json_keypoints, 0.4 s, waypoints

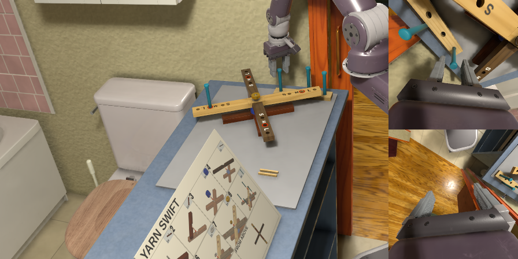R 318 -146 311, 0 0 -100, 0 100 0, 94. L 512 257 107, 11 1 -99, -7 100 0, 39. Base. Camera -1062 898 1078, 81 -15 -57, -29 -94 -16
{"right": {"points": [318.6, -145.5, 430.8, 318.4, -202.7, 310.9, 318.4, -88.7, 310.8]}, "left": {"points": [497.8, 256.1, 225.9, 509.6, 286.5, 106.7, 513.5, 227.2, 106.7]}, "base": [0.0, 0.0, 0.000]}

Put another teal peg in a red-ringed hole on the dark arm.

{"right": {"points": [318.7, -145.5, 430.7, 318.6, -202.6, 310.8, 318.6, -88.6, 310.7]}, "left": {"points": [497.2, 255.6, 225.8, 510.0, 277.7, 106.7, 512.8, 235.4, 106.7]}, "base": [0.1, 0.0, 0.000]}
